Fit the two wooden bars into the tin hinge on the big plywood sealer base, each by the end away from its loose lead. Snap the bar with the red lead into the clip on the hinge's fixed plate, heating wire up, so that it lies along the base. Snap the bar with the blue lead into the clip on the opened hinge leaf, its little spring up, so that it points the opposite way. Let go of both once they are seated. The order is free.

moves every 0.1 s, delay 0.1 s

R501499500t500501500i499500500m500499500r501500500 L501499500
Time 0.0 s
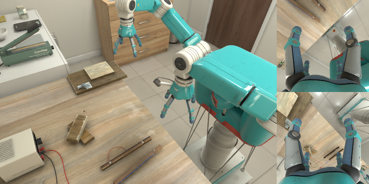C542 R486622470500600500551500414126t500427623i572500623m500572623r428500623e530590524 L536632379500600500449500586126t500573623i573500623m500427623r427500623e589591332

R503502493501494500500t500509500i491500500m500491500r509500500 L505499494
R506507481504486500500t500512500i488500500m500488500r512500500e491500489 L511498483
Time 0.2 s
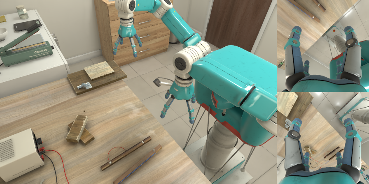C542 R486622470501600500552500414126t500428623i571500623m500571623r429500623e530590524 L536632378500600500449500586126t500573623i573500623m500427623r427500623e589591332

R510513467507477500500t500511499i489500499m500489499r511500499e485499479 L517498471
R513518458508470500500t500508499i490500499m500490499r510500499e485494470 L522499463
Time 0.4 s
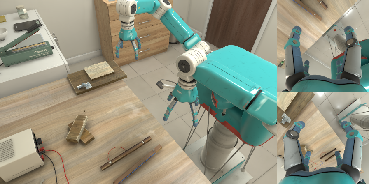C542 R487624465500600504563503422111t500438623i562500624m500562624r438500624e528589521 L539632373500600500449500586126t500573623i573500623m500427623r427500623e591591328

R514519453509466501500t500506500i489500500m500489500r511500500 L525499460499500500500
R515520451509465503500t500505500i488500500m500488500r512500500 L526498459
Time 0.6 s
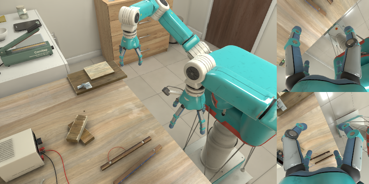C542 R490629455498599511580508440100t500443623i556500623m500556623r444500623e524588515 L544632365500600500449500586126t500573623i573500623m500427623r427500623e596592321

R515521451509465504500t500505500i488500500m500488500r512500500 L523498463
R516521451509464505500t500506500i488500500m500488500r512500500 L519499469
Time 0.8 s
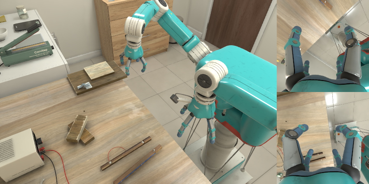C542 R493634444492598517593513465090t500446623i549500623m500549623r451500623e522586506 L549632356500600500449500586126t500573623i573500623m500427623r427500623e603593314

R516520452508464506500t500508500i488500500m500488500r512500500e496492457 L515499477
R515520453506465507500t500509500i488500500m500488500r512500500 L511498484
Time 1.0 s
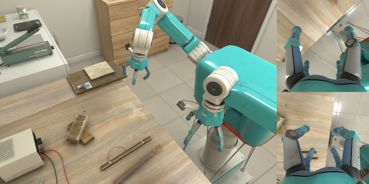C542 R496639433483596521598519493079t500449623i542500623m500542623r458500623e520584496 L553632349500600500449500586126t500573623i573500623m500427623r427500623e608594308

R516521453505465508500t500509500i488500500m500488500r512500500 L507498491
R515521453504465509500t500511500i493500500m500493500r507500500 L503499496
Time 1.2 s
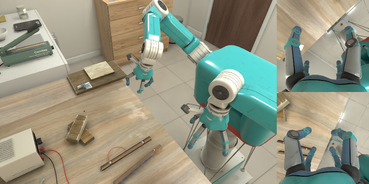C542 R499644423472594519595524521066t500455623i535500623m500535623r465500623e519582486 L555632346500600500449500586126t500573623i573500623m500427623r427500623e612594306

R515521454503466510500t500512500i495500500m500495500r505500500
R516522454502465510500t500512500i496500500m500496500r504500500e502503465
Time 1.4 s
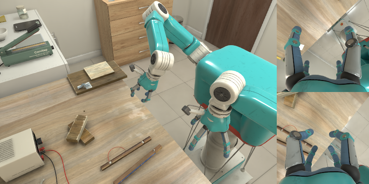C542 R502649412462591513584529546055t500462623i530500623m500530623r470500623e519583477 L555632345500600500449500586126t500573623i573500623m500427623r427500623e612595305

R515524454501465510500t500503499i493500498m500493498r507500498e502505468
R515525453499465510500t500512496i478500492m500478492r522500492e500509470
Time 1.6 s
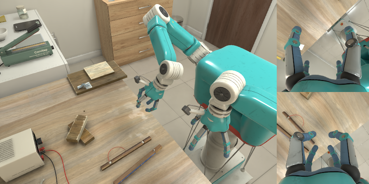C542 R505654401452588503566533567045t500469623i528500623m500528623r472500623e519584470 L555632345500600500449500586126t500573623i573500623m500427623r427500623e612595305

R514527455498466510500t500503499i496500499m500496499r504500499e498513474
R513529456497466509500t500511497i488500495m500488495r512500495e496517476
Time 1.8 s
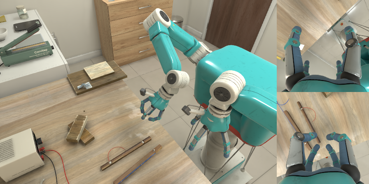C542 R508660390447584489543538582030t500474621i517500620m500517620r483500620e519586462 L555632345500600500449500586126t500573623i573500623m500427623r427500623e612594305

R512529462496470507500t500498502i511500504m500511504r489500504e494519480
R509526470496476506500e494517484
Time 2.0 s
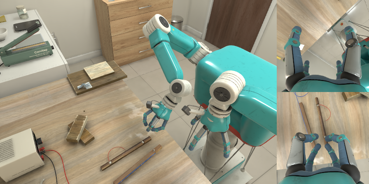C542 R511667380447580473519542589024t500478620i515500619m500515619r485500619e519589457 L555632345500600500449500586126t500573623i573500623m500427623r427500623e612595305

R507522479497483505500
R505517485497488503500
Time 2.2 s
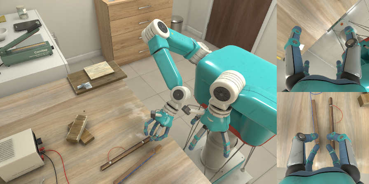C542 R513673374449577463502544590036t500474622i524500623m500524623r476500623e517593453 L555632346500600500449500586126t500573623i573500623m500427623r427500623e612595305

R502510492498493501500
R501503497
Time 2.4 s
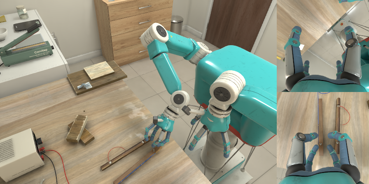C542 R513677371451576458494546589040t500473623i526500623m500526623r474500623e516596450 L555632345500600500449500586126t500573623i573500623m500427623r427500623e612595305

L501498501
hold
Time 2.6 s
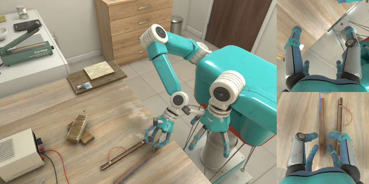C542 R514677371451576457493546588040t500473623i527500623m500527623r473500623e516597450 L555632346500600500449500586126t500573623i573500623m500427623r427500623e612595305

hold
hold
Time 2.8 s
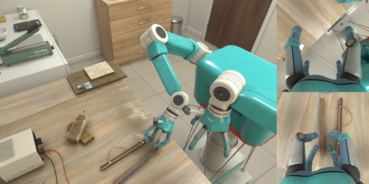C542 R514677371451576457493546588040t500473623i527500623m500527623r473500623e516597450 L555632346500600500449500586126t500573623i573500623m500427623r427500623e612595305

hold
R500497501 L501497501
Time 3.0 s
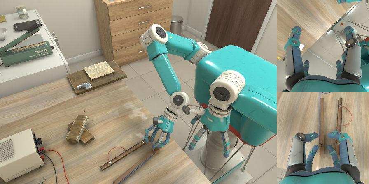C542 R514677371451576457494546588040t500473623i527500623m500527623r473500623e516597450 L555632346500600500449500586126t500573623i573500623m500427623r427500623e612595305

hold
R501497501
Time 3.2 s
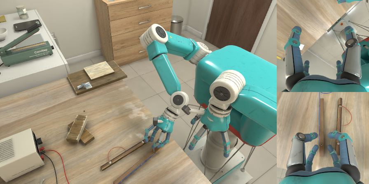C542 R513677371451576457494546588040t500473623i527500623m500527623r473500623e516597450 L555632346500600500449500586126t500573623i573500623m500427623r427500623e612594305

hold
hold
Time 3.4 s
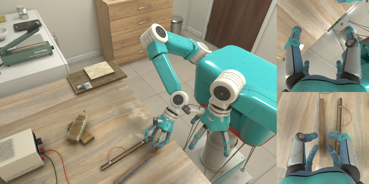C542 R513677371451576457494546588040t500473623i527500623m500527623r473500623e516597450 L555632346500600500449500586126t500573623i573500623m500427623r427500623e612594305

R504509501
R507519502
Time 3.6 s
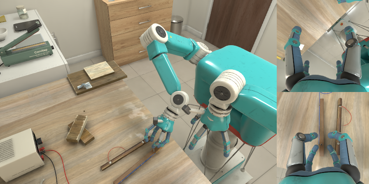C542 R514677371451576457494546588040t500473623i527500623m500527623r473500623e516597450 L555632346500600500449500586126t500573623i573500623m500427623r427500623e612594305

R507524502 L501499500
R506524501
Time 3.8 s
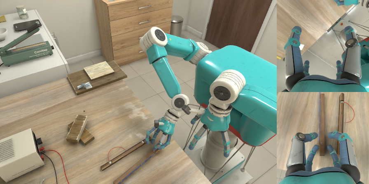C542 R515682371451576457494546588040t500473623i527500623m500527623r473500623e515600449 L555632346500600500449500586126t500573623i573500623m500427623r427500623e612594305

R504520501e499511491
R501513500e500508493
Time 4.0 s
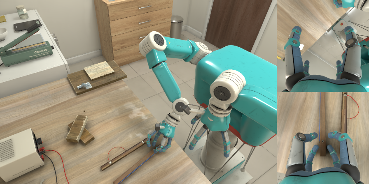C542 R516688371451576457494546589040t500473623i527500623m500527623r473500623e514604446 L555632346500600500449500586126t500573623i573500623m500427623r427500623e612594305

R500506500
hold
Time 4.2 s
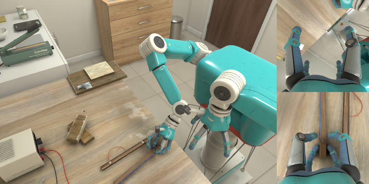C542 R516691371451576457494546588040t500473623i527500623m500527623r473500623e514605445 L555632346500600500449500586126t500573623i573500623m500427623r427500623e612594305

R501499501
hold
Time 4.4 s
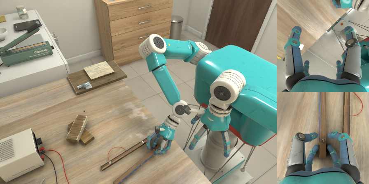C542 R516691371451576457494546588040t500473623i527500623m500526623r473500623e514606445 L555632346500600500449500586126t500573623i573500623m500427623r427500623e612594305

Rt500504500i496500500m500496500r504500500
Ri495500500m500495500r505500500
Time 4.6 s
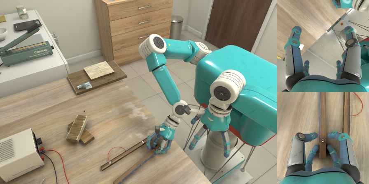C542 R516691371451576457494546588040t500473623i527500623m500526623r474500623e514606445 L555632346500600500449500586126t500573623i573500623m500427623r427500623e612594305

R500498500t500504500i495500500m500495500r505500500
Rt500504500i495500500m500495500r505500500
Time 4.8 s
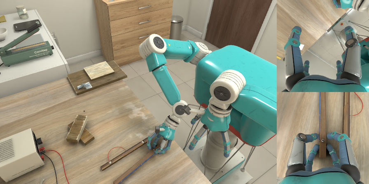C542 R516691371451576457494546588033t500477623i523500623m500523623r477500623e514606445 L555632346500600500449500586126t500573623i573500623m500427623r427500623e612594305

Rt500504500i495500500m500495500r505500500
R501498500t500504500i494500500m500495500r505500500
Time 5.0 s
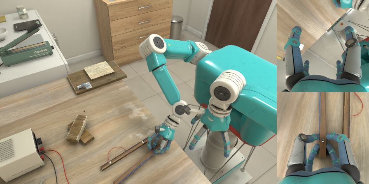C542 R516691371451576457494546588029t500479623i521500623m500521623r479500623e514606445 L555632346500600500449500586126t500573623i573500623m500427623r427500623e612594305

Rt500504501i494500500m500500499r500500499
Rt500504500i494500499m500500499r500500499
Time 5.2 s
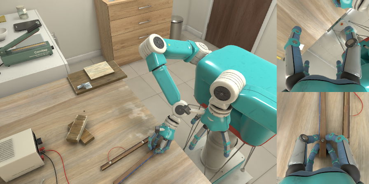C542 R516691371451576457494546588025t500481623i518500624m500520624r480500624e514606445 L555632346500600500449500586126t500573623i573500623m500427623r427500623e612594305

Rt500505500i494500500
Rt500506500i495500500
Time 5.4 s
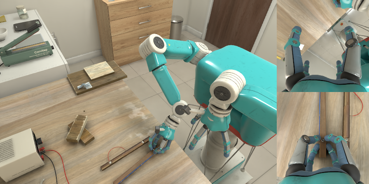C542 R516691371451576457494546588024t500484623i514500623m500521623r479500623e514606445 L555632346500600500449500586126t500573623i573500623m500427623r427500623e612594305

Rt500505500i495500500
Rt500505500i494500500
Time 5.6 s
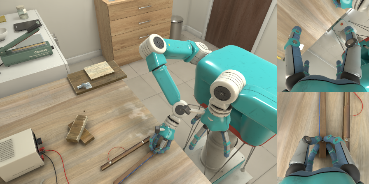C542 R516691371451576457494546588020t500487623i512500624m500521623r479500623e514606445 L555632346500600500449500586126t500573623i573500623m500427623r427500623e612594305

Rt500501499i497500498m500498499r503500499
Rt500511493i482500488m500482491r518500491
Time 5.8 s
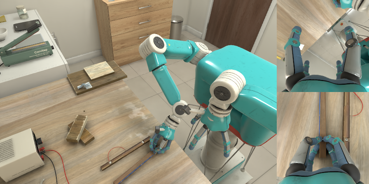C542 R516691371451576457494546588019t500489624i511500624m500521623r479500623e514606445 L555632346500600500449500586126t500573623i573500623m500427623r427500623e612594305

Rt500521485i470500475m500469480r532500480
Rt500526479i464500466m500463472r538500471
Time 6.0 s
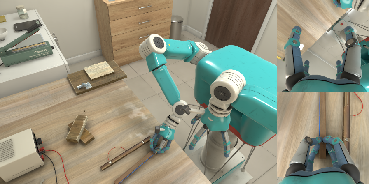C542 R516691371451576457494546588014t500490622i509500622m500518622r481500622e514606445 L555632346500600500449500586126t500573623i573500623m500427623r427500623e612594305

Rt500525481i465500467
Rt500523482
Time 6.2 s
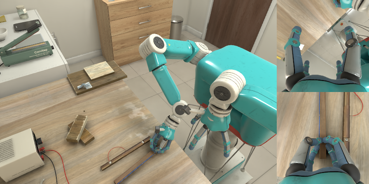C542 R516691371451576457494546589012t500492621i508500622m500518622r482500622e514606445 L555632346500600500449500586126t500573623i573500623m500427623r427500623e612594305

R500497501i466500468
R498488505
